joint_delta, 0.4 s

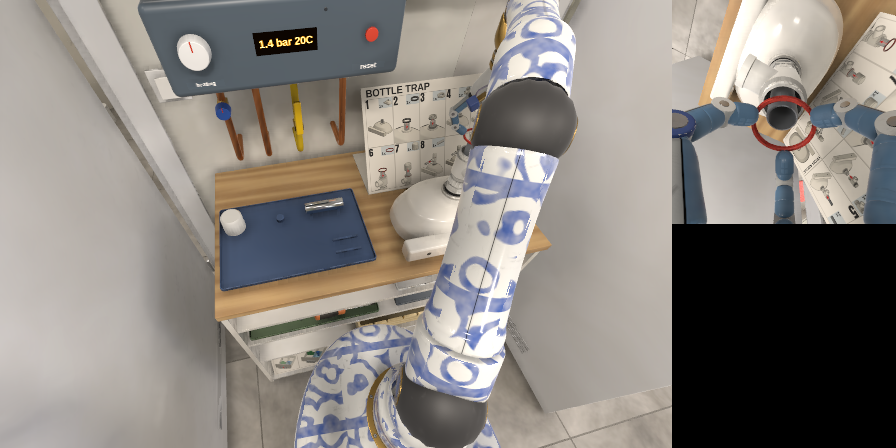R joints 23 36 -8 58 4 87 -35, 544 -256 277, -1 -1 -100, 100 9 -2, 50, tips 0 -33 137, 28 17 135, -28 17 135. Torso joints 498. Base. Camera 14 140 714, 60 -9 -80, -14 -99 0

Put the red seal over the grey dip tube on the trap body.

R493497492547505456496485t500517491i479488488m520487489 T499 B500500500
